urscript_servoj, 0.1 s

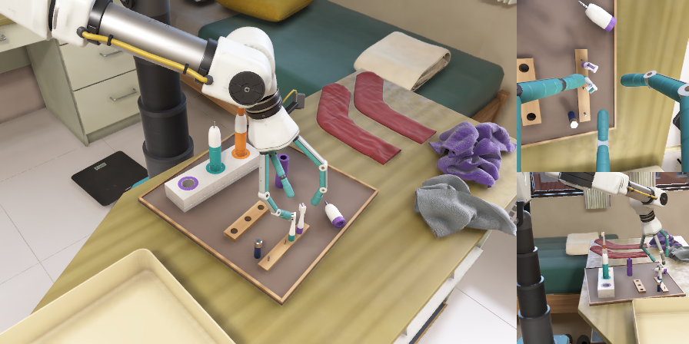R joints 76 38 -101 80 -104 50 -110, 630 -110 127, 29 19 -94, 90 -40 20, 50, tips 0 -32 199, 27 16 199, -27 16 200. Torso joints 533. Camera 960 -552 690, -52 53 -67, 69 73 4
servoj([1.3264, 0.6667, -1.7567, 1.4012, -1.8174, 0.8640, -1.9247])
rq_move(182)
set_thumb([0.000, -0.032, 0.199])
set_index([0.027, 0.016, 0.199])
set_middle([-0.027, 0.016, 0.200])
set_torso([0.533])

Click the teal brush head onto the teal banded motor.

servoj([1.2940, 0.6513, -1.7623, 1.3669, -1.8284, 0.8316, -1.9330])
rq_move(185)
set_thumb([0.000, -0.031, 0.199])
set_index([0.026, 0.015, 0.199])
set_middle([-0.025, 0.015, 0.200])
